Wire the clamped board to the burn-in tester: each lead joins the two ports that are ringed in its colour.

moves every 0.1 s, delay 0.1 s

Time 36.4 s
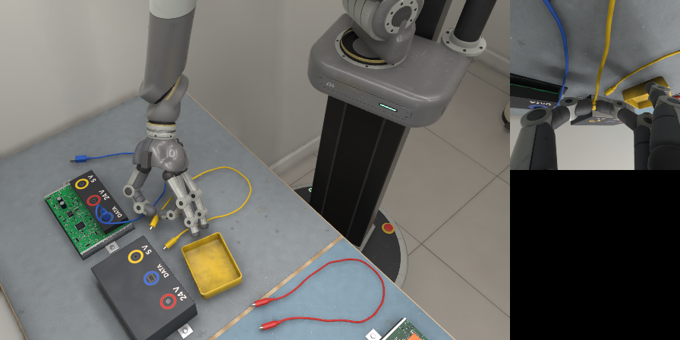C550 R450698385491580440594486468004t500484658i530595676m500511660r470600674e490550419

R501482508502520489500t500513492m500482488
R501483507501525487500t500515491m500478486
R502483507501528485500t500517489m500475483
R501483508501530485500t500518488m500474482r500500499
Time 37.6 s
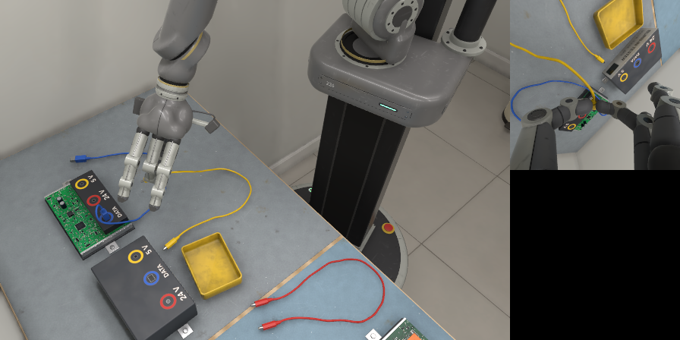C550 R451675394473588460479454414004t500484660i530598675m500511660r470598674e515526428

R502486492493532492500t500523482i500499500m500469476r500499501
R502490486491531492500
R502496483490530493500t500524481i500499501m500468475r500498501
R501501483489529494500
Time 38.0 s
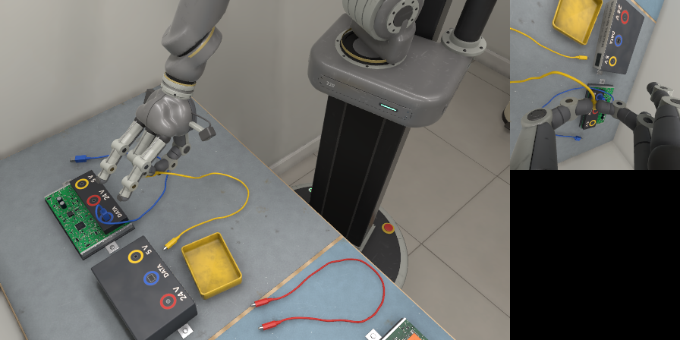C550 R452671390466587463441450437004t500484660i530597675m500511660r470598675e520524428

R501504482488528495500
R501505483487527495500i500498501m500467475r500498501
R501506484485527496500
R500507484483527496500
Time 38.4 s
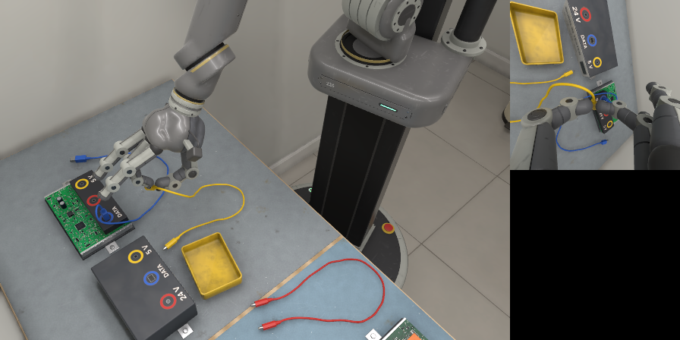C550 R452673382457582463416449484004t500484660i530596676m500511660r470595676e521526420

R500509484481527496500
R500509483480526495500
R500509484479525495500e486514485
R500510484477524495500
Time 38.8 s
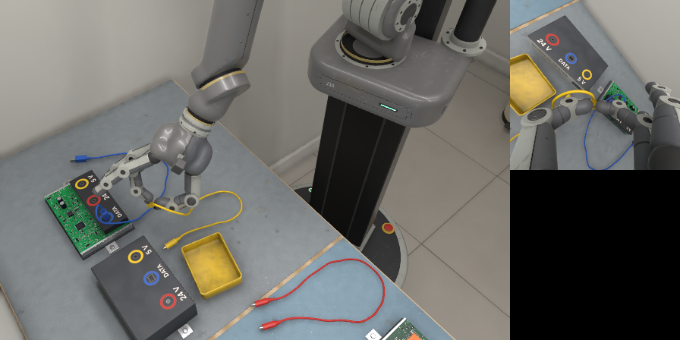C550 R452676375449576460414456527004t500484660i530595676m500511660r470595676e518529415

R501511484476523495500
R500511485475522495500t500525481i500499500m500466473
R500510487477520495500
R500509489479517495500
